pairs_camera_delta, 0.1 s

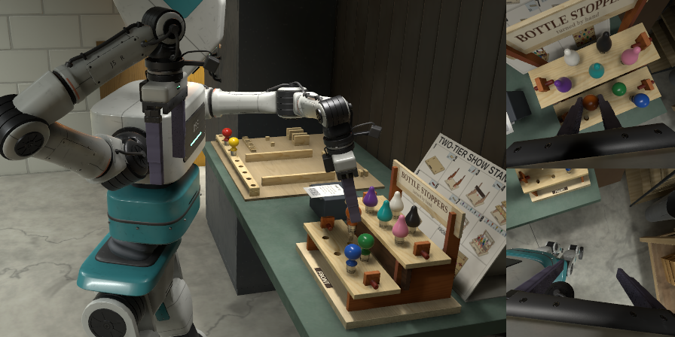R -161 -9 1124, -2 93 37, -17 36 -92, 128. L 241 106 1410, 24 90 36, -2 37 -93, 36. Base. Camera 786, 2 -93 -37

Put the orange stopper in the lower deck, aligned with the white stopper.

R: position x=+0 y=+0 z=+0 | L: position x=+0 y=+6 z=+2 rotation rx=+0.2 ry=-0.3 rz=+0.7 grip=-10
